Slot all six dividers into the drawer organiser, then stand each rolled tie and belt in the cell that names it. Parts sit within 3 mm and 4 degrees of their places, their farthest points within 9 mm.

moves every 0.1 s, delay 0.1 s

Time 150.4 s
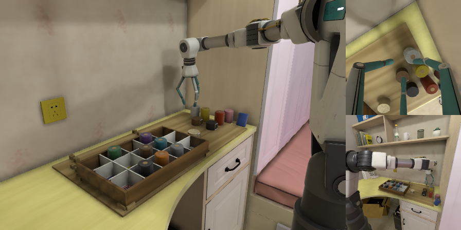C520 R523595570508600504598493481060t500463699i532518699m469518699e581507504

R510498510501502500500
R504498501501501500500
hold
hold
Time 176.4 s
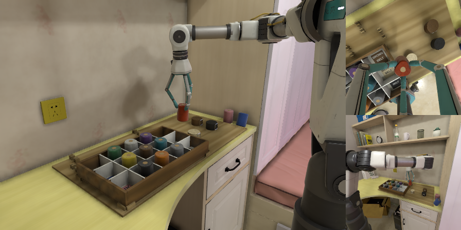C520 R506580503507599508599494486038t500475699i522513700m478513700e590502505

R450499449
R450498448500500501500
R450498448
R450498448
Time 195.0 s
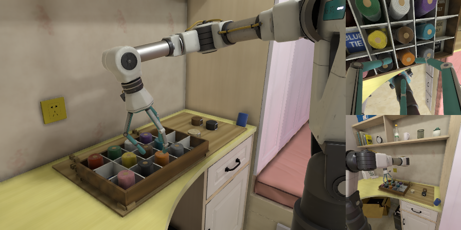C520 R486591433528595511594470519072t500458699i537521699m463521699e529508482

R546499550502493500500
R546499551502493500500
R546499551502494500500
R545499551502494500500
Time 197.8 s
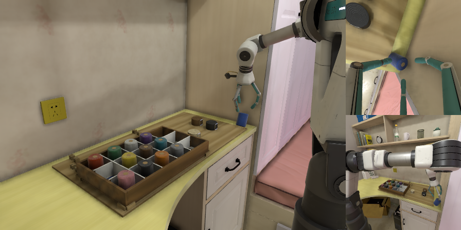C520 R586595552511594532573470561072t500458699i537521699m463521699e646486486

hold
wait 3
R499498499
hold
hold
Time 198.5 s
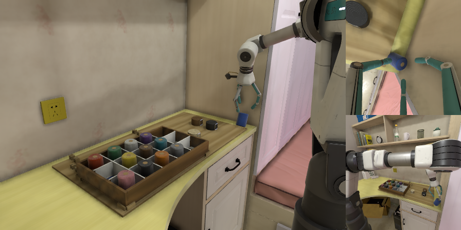C520 R586595552511594532573470561072t500458699i537521699m463521699e646486486

R499499498
hold
hold
hold
R500508499
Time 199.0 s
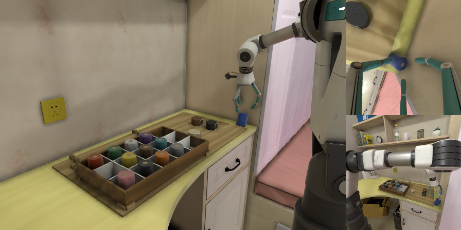C520 R586595552511594532573470561072t500458699i537521699m463521699e646486486

R499517499
R499526499
R498529499
R499529499
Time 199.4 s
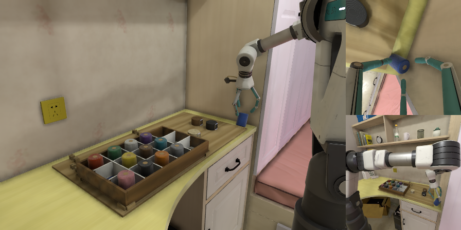C520 R586602552512594532573470561072t500458699i537521699m463521699e644487487

R500527498
R500518498
hold
hold
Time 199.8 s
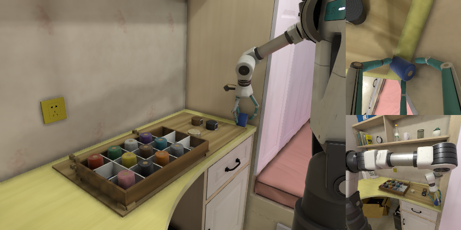C520 R586610552512594532573470561072t500458699i537521699m463521699e639488491

Rt500503500i498499500m502498500
Rt500508500i493496500m507496500
Rt500512500i490494500m510494500
Rt500501500i499499500m501499500
Rt500504499i494497499m506497499
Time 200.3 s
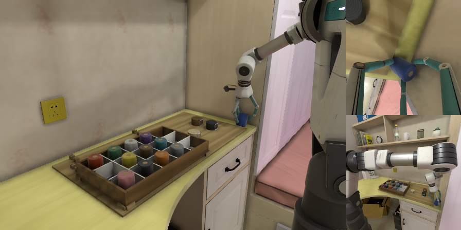C520 R586611552511594532573470561058t500466699i531518700m469518699e639488491

Rt500505499i494497499m506496499
R500497499m507496499
R500491499i496498499e502503499
R500483499t500503500i496498499m504498499e505502497
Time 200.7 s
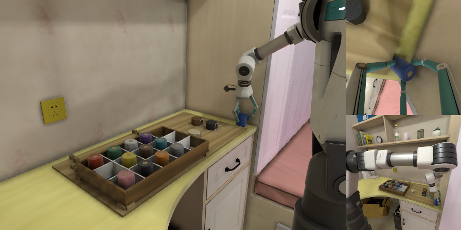C520 R586610552511594532573470561047t500470699i526515699m474515699e639488491

R500478498m504498499e508500495
R500477498t500503500i496498500e509498494
R499483498m504498500
R500490499t500503500m504498500
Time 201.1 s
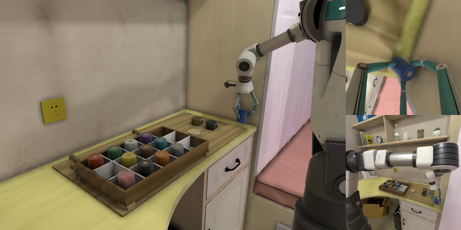C520 R586605552511594532573470561043t500472699i524514698m475514699e642488489

Ri497498500m504498500
hold
Ri498499500m502499500
hold
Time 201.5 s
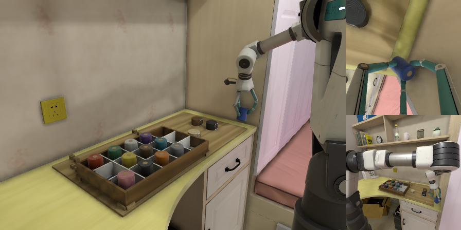C520 R586602552511594532573470561040t500474699i523513699m477513699e643488488

R496496494t500501500i499500500
R488492487502500498500m502500500
R476490476504501497500m501500500
R464493465506501495500i499500500
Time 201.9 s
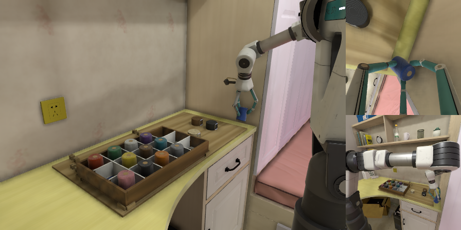C520 R585602551512594533573470561041t500474699i523513699m476513700e643487488

R456496458507501494500
R453499454507501493500e460512523
R452499453508501493500
R452499453508501493500
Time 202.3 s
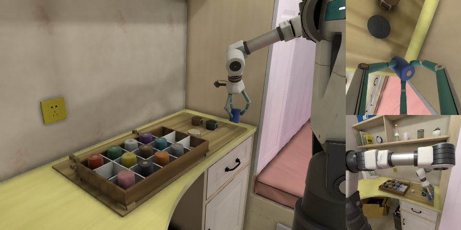C520 R572600539518590539571461558041t500474699i523513700m476514700e634488494

R453499453508500492500
R453500453507501492500
R457504457507501493500
R465510464506501495500
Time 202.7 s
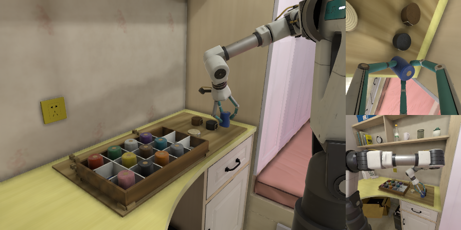C520 R556600524526584547568449553041t500474699i523513700m476514700e614494502

R476516475504500497500
R489520487
R497518494
R500512498
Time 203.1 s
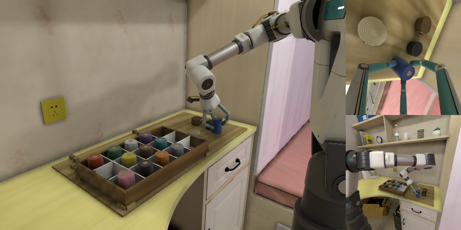C520 R546605515530580552565443550041t500474699i523513700m476514700e596499504

R501506499t500499501i501500500m501500500
Rt500495501i504502500m497502500
R501500499t500491500i507504500m493504500
Rt500491500i507505500m492504500
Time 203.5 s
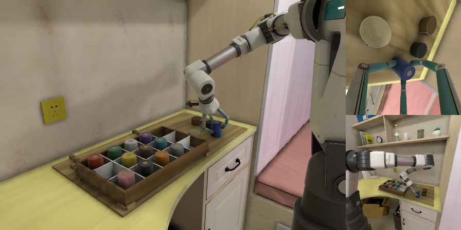C520 R546608515530580552565443550045t500472700i525514700m475514700e594500505

hold
Rt500498500
hold
hold
hold
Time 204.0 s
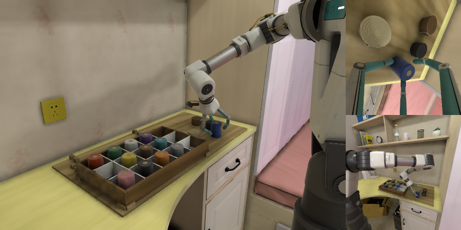C520 R546608515530580551565443550062t500463700i532519700m468518700e594501505

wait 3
R501498499
hold
hold
R502496500495500503500t500499500i502501500m499501500
R504493501489500506500
R505490503484500510500
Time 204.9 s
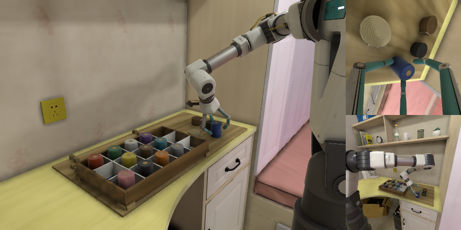C520 R546608515529582549566446552063t500462700i533519700m467519700e595500504

R505489503481500511500
R505488504480500512500
R504489504480500512500
R505489505480500512500
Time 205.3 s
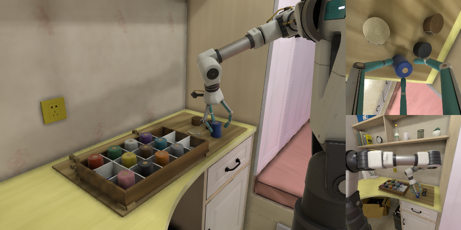C520 R547606515518594530572467561064t500462700i533519700m467519700e610495503

R505489504481500512500e537492489
R505490504482500512500e532496489
R504491503483500511500
R503493502488500508500
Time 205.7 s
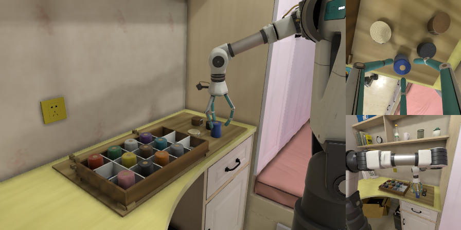C520 R548603515505600508575491566064t500462700i533519700m467519700e623491499

hold
hold
hold
hold
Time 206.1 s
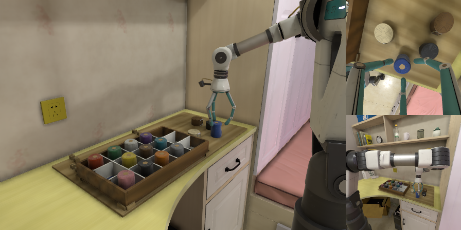C520 R548602515500600500575500566064t500462700i533519700m467519700e627491497

R498504498
R497508497t500503500i498498500m503498500
R497508497t500505500i493496500m505497500
Rt500506500i496497500
